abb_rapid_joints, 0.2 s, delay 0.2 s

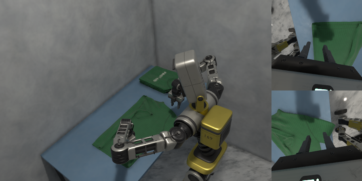R joints 101 62 -114 132 -101 75 -18, 337 -220 165, 9 0 -100, -100 1 -9, 42. L joints 111 62 -123 121 -92 70 -47, 382 261 170, 6 0 -100, 97 -25 6, 43. Torso joints 469. Base. Camera -415 914 1404, 56 -56 -61, -76 -63 -13
T_ROB_R: MoveAbsJ [100.6,61.6,-113.7,132.4,-101.2,74.6,-17.8], vmax, fine, tool0;
T_ROB_R: g_MoveTo 42.2;
T_ROB_L: MoveAbsJ [110.5,62.0,-123.5,120.7,-92.4,70.2,-47.4], vmax, fine, tool0;
T_ROB_L: g_MoveTo 42.6;
Set_torso [468.9];
Set_base [0.0,0.0,0.0];

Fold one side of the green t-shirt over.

T_ROB_R: MoveAbsJ [90.4,58.2,-118.4,135.2,-115.4,69.6,-8.0], vmax, fine, tool0;
T_ROB_L: MoveAbsJ [100.4,64.1,-123.6,116.9,-100.5,64.3,-41.3], vmax, fine, tool0;
Set_torso [469.8];
Set_base [0.1,0.0,0.0];
